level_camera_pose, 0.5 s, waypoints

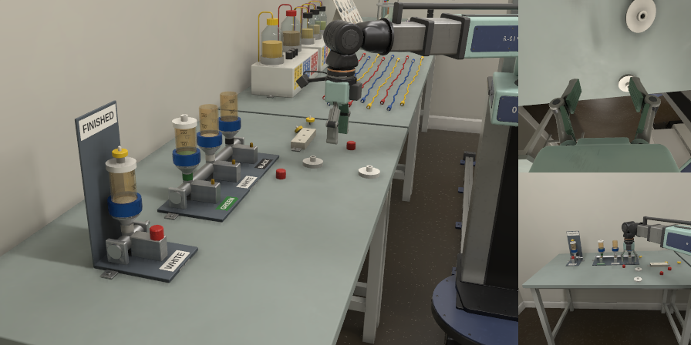R 184 446 1320, 0 100 0, 41 1 91, 73. Base. Camera 560, 0 38 93, 100 0 0
R546611580500600500541501591073 B500500500

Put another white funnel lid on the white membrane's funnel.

R569627588500600500532500595073
